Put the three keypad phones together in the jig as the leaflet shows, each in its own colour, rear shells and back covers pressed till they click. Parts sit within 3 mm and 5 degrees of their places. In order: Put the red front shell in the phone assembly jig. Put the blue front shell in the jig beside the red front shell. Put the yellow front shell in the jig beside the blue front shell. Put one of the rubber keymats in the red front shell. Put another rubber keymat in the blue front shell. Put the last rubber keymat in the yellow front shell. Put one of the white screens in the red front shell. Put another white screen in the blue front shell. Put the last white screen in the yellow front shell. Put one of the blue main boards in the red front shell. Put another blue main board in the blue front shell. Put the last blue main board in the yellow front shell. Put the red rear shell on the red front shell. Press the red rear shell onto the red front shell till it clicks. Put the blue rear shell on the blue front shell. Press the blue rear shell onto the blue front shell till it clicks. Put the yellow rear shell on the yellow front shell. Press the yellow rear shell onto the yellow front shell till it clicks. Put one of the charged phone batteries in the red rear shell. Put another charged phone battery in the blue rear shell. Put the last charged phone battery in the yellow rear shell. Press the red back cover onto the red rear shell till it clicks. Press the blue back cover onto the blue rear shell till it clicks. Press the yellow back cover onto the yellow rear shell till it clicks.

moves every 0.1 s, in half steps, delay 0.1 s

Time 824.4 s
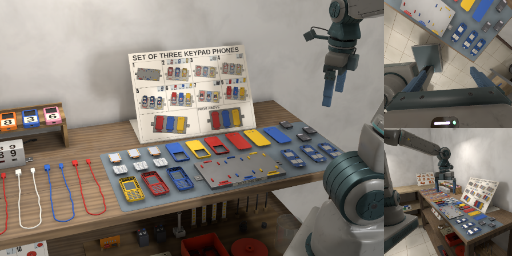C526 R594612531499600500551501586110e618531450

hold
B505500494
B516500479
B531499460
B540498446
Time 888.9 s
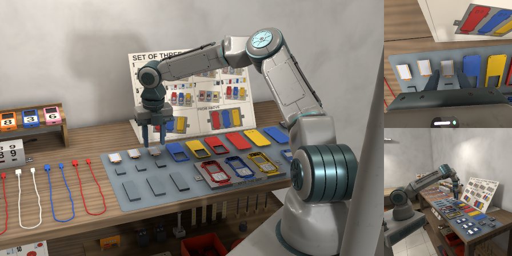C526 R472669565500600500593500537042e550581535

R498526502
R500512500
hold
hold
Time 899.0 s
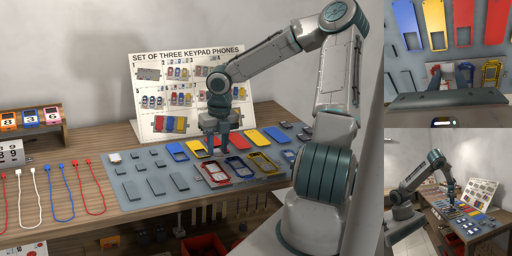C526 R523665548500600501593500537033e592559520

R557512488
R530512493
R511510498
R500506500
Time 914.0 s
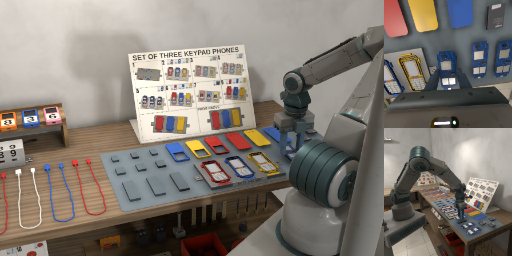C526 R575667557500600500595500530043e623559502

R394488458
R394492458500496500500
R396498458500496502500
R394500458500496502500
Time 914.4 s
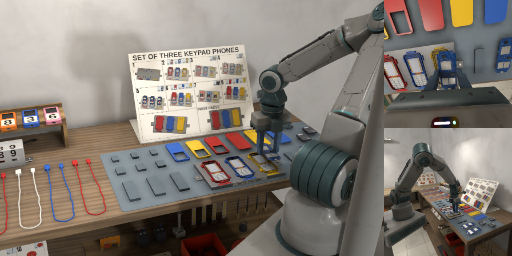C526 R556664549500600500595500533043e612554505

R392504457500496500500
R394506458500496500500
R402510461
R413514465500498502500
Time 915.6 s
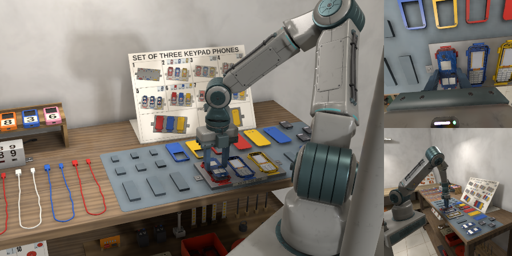C526 R519669534500600500593500537043e586555519

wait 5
R500504500
R500510500
R500512500
R500508500
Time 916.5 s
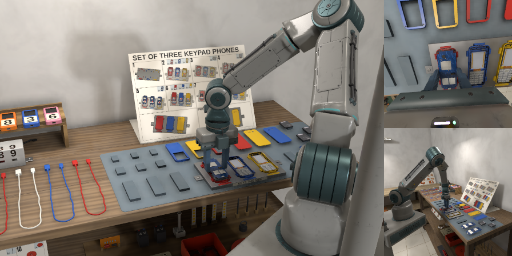C526 R519670534500600500593500537043e586555519

R500504500
R500502500500500500506
hold
hold
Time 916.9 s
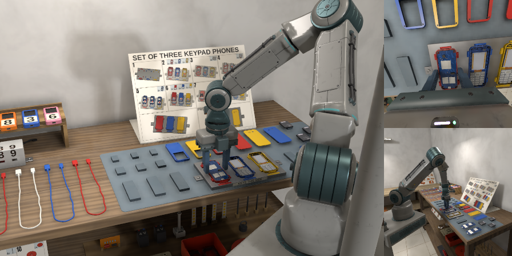C526 R519671534500600500593500537049e585556520

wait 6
R500496500
R498494500
R494496499
R492500499
R492504499
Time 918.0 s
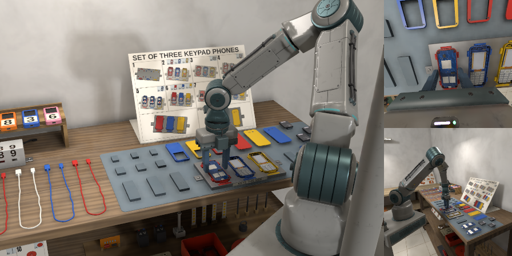C526 R518670534500600500593500537049e585556520

R494506497
R494506497
R493502497
hold
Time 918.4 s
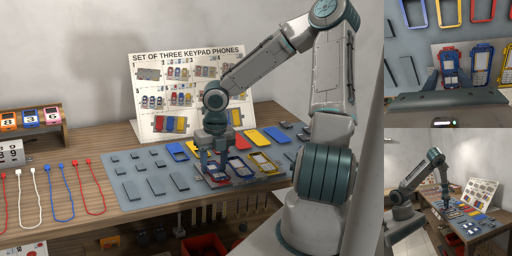C526 R517671533501600500593500537049e584556520

hold
hold
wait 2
R498486500
R504470501
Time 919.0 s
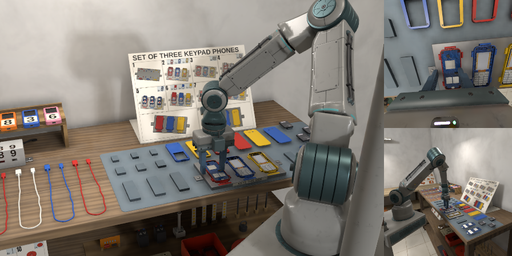C526 R516671533501600500593500537049e583556520

R524464511
R551470520500500500504
R579478533
R595484538
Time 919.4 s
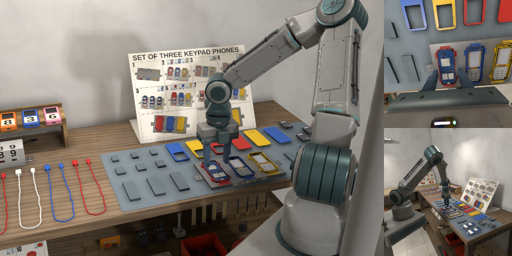C526 R521665535500600500593500537053e588553516

R602490542
R604496542
R604498544500502500500
R604498542
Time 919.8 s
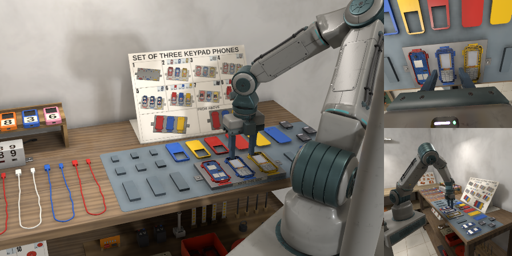C526 R538663542500600500593500537053e603553509

R602500542
R602502542
R602504544
R604504542
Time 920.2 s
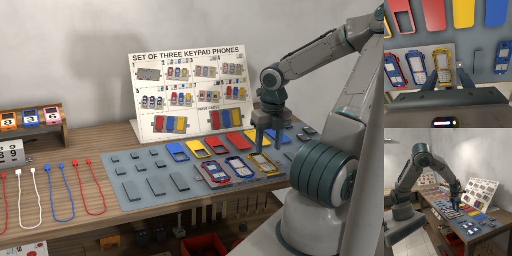C526 R561663552500600500593500536053e616555503

R602506542500502498500
R600508541
R594512540
R587512535
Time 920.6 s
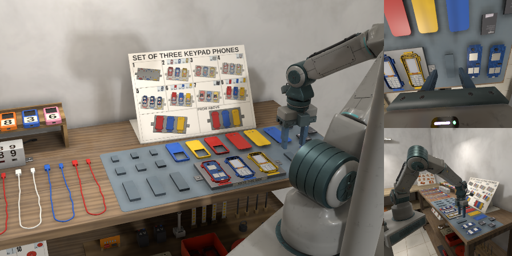C526 R581664561500600500594500535053e625560499

R570512527
R551512520
R526512511
R509508506
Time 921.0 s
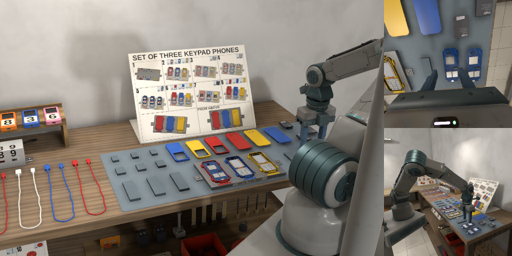C526 R596667567500600500594500535053e631565498

hold
R498502500
hold
hold
hold
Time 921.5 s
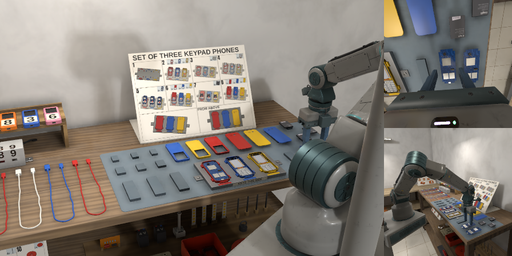C526 R597668567500600500594500535053e632566499

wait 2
R500516500
R500532502
R500536502
R502524502
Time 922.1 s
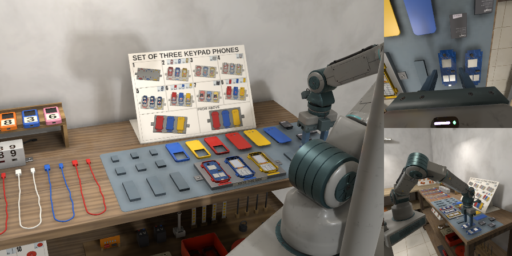C526 R597672568500600500594500535053e632568500

R500512498
hold
hold
hold
R500498500500500500488
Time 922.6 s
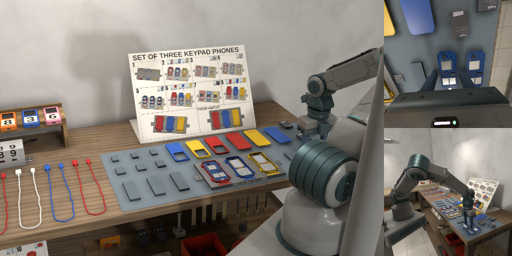C526 R597674567500600500594500535053e632569501

hold
hold
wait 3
R500486500
R496470499
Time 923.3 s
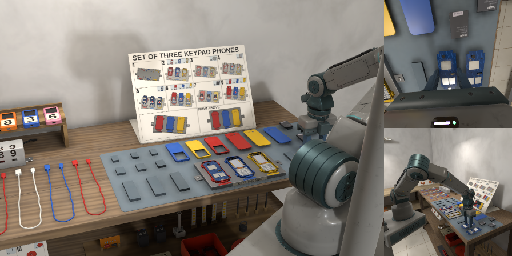C526 R597674567500600500594500535043e632569501

R477458492
R451460481
R425468467500498500500
R406478460
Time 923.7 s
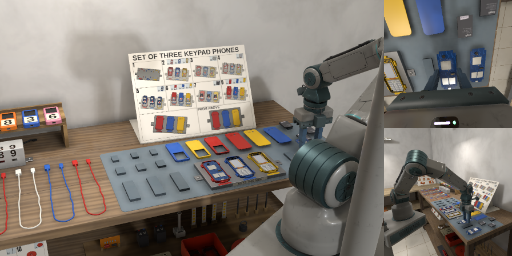C526 R591666565500600500594500535043e630565499

R396488456
R394492456
R396496456
R396500456500498502500
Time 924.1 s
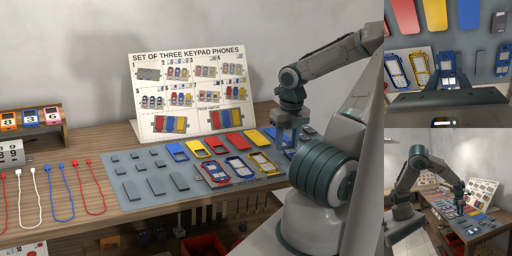C526 R570664556500600500593499536043e622558501

R396504456
R396508456
R402510459
R411514463
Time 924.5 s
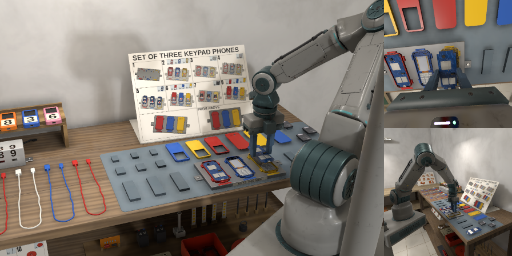C526 R553665548500600500593500536043e611554506

R430514471
R449514478
R472512489
R491510496
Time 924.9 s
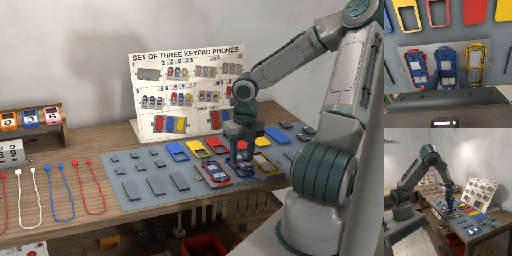C526 R537668541500600500593500536043e601554512

R500506500
hold
hold
hold
hold
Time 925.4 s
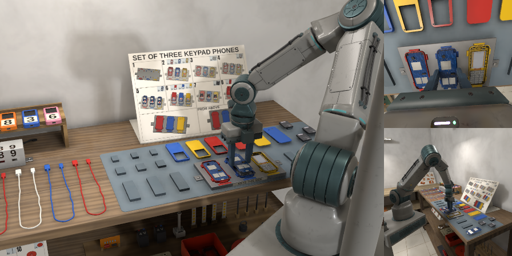C526 R537669541500600500593500536043e600555514

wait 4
R500504500
R500510498
R500512498
R500508500
R500504500
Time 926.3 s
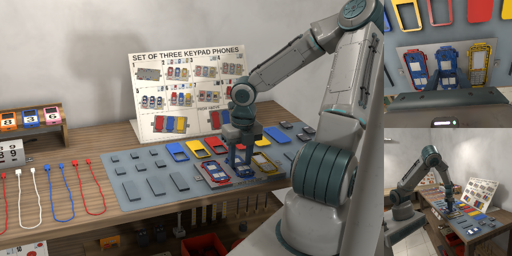C526 R537670541500600500593500536043e600556514

R500502500500500500506
hold
hold
hold
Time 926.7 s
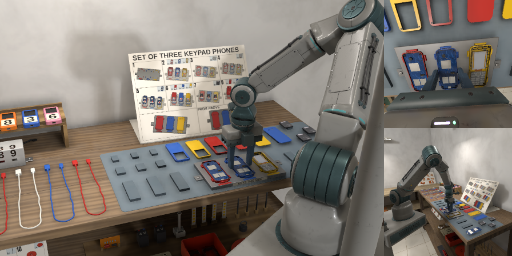C526 R537671541500600500593500536049e599556515

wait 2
R500484500
R504470503
R526464511
R557470521500500500504
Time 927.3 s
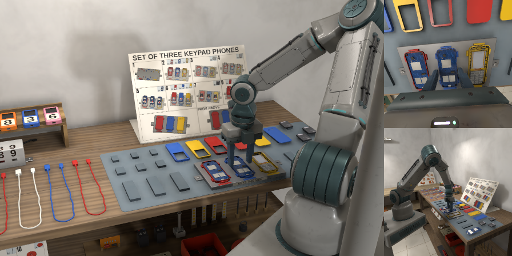C526 R537668541500600500593500537049e600555513

R585478532
R602486540
R610492543
R612496544
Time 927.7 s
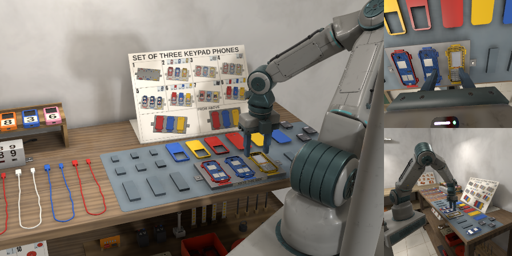C526 R552663547500600500593500537053e611554506

R612498542
R612500544
R612502544
R612504544500498498500
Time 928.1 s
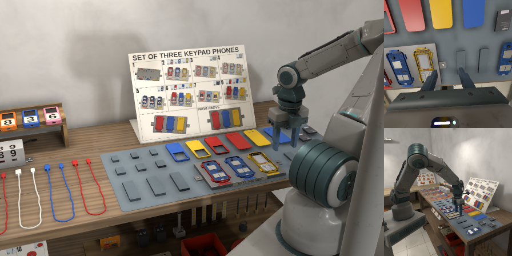C526 R574663556499600500593501537053e623557499

R610506543
R608508543
R602512540
R593512538
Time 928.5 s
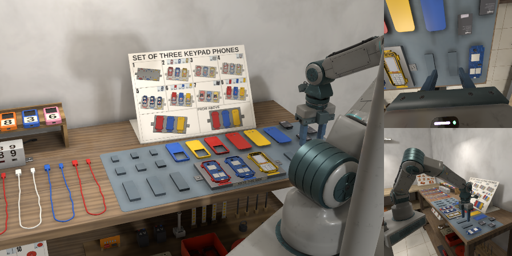C526 R593664564500600500593500538053e632564496

R574514530
R555512523
R531512510
R511508504
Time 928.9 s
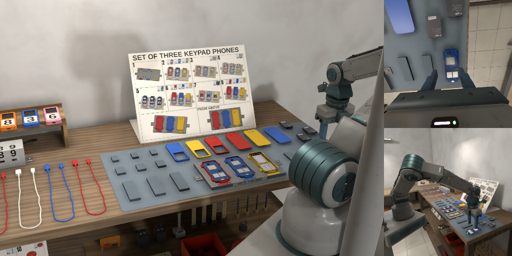C526 R611667571500600500593500537053e637570496

R500506500
hold
hold
hold
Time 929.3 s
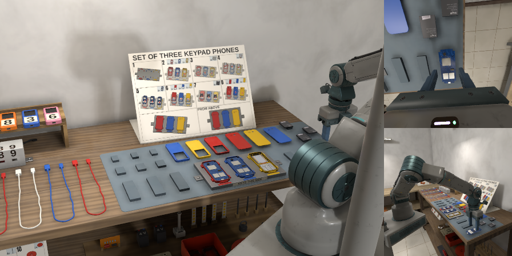C526 R613668572500600500593500537053e637571496

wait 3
R500516500
R500532502
R500536502
R500524502
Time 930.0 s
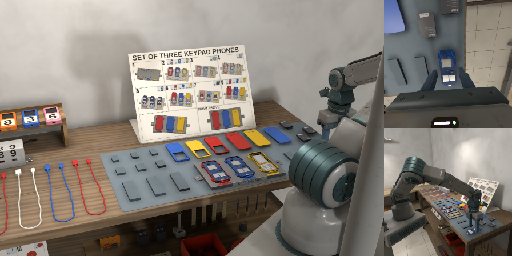C526 R613672572500600500593500537053e638572497

R500512500
hold
hold
R498498500500500500488
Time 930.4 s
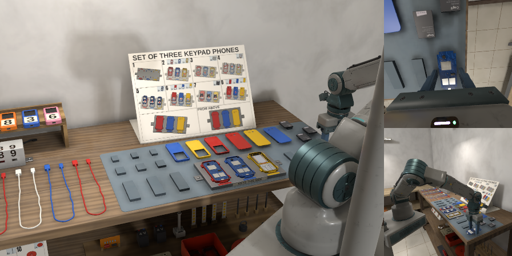C526 R613674572500600500593500537053e638574498

hold
hold
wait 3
R500486500
R496470497
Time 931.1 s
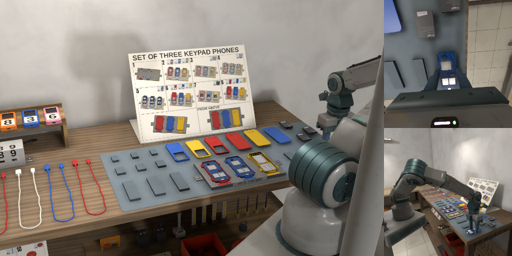C526 R613674572500600500593500537043e638574498

R479458492
R455460481
R428468472
R411478465
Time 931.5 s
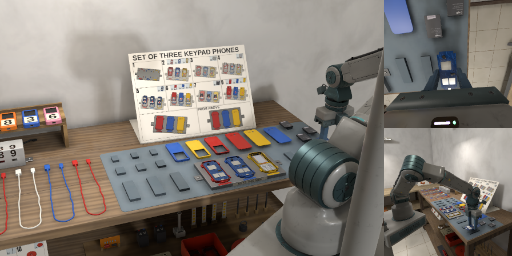C526 R609667571500600500593500537043e636569496

R401486463
R400492461
R398496460
R398500460
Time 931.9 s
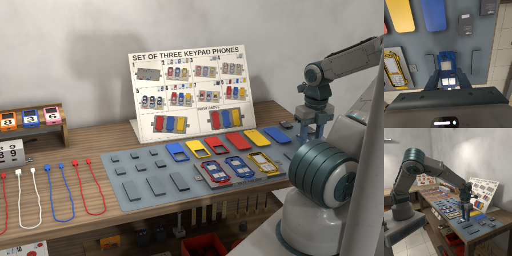C526 R590664563500600500593500537043e629562497

R398504460
R402508461500502502500
R407510464
R416512468
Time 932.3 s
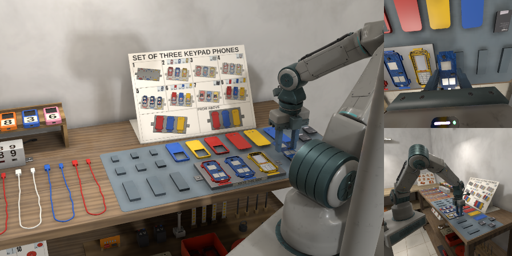C526 R570665555500600500593500537043e621557501

R432514473
R451514481500500500500
R474512489
R491510496
